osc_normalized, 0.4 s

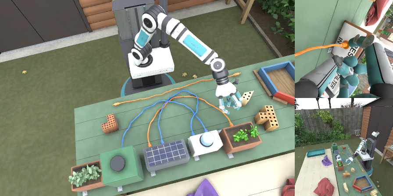R 637 404 99, 74 19 -64, 65 -45 62, 41, tips 0 30 95, 27 -9 147, 16 22 108, -17 23 146, 16 4 113. Base. Camera 986 -9 1028, -48 -1 -88, 16 98 -10

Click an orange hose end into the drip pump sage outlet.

[-0.352, 0.170, 0.018, 0.001, -0.002, 0.460, 0.50, 0.000, 0.000, 0.000, 0.000, 0.000, 0.000, 0.000, 0.000, 0.000, 0.000, 0.000, 0.000, 0.000, 0.000, 0.000, 0.000, 0.000, 0.000]
